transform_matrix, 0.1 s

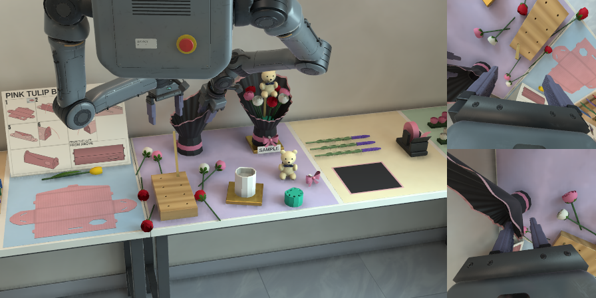R 505 -71 194, 39 28 -88, -71 -52 -48, 36. L 358 52 262, 0 0 -100, -64 77 0, 94. Base. Camera -1530 -168 1227, 87 1 -50, 2 -100 1
right matrix: 0.593 -0.706 0.387 0.505 -0.805 -0.522 0.282 -0.071 0.002 -0.479 -0.878 0.194; gripper: 0.036
left matrix: -0.768 -0.641 0.003 0.358 -0.641 0.768 0.000 0.052 -0.002 -0.002 -1.000 0.262; gripper: 0.094
base: 0.000 0.000 0.000

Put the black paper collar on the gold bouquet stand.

right matrix: 0.592 -0.706 0.388 0.506 -0.806 -0.521 0.282 -0.071 0.003 -0.480 -0.878 0.191
left matrix: -0.768 -0.641 0.002 0.357 -0.641 0.768 -0.001 0.052 -0.001 -0.002 -1.000 0.262
